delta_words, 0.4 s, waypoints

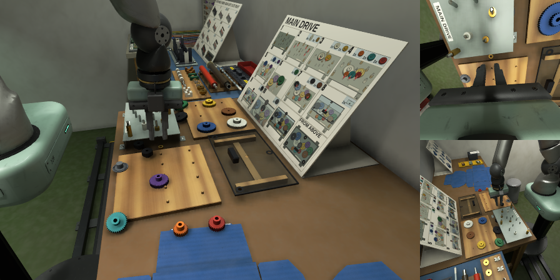R -127 308 528, -7 100 -1, 98 7 18, 19. Base. Camera 362, -1 53 85, 100 2 0

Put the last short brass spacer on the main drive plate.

R down 3 near 2 tipaway 1 ccw 3 tipright 4 B500501500
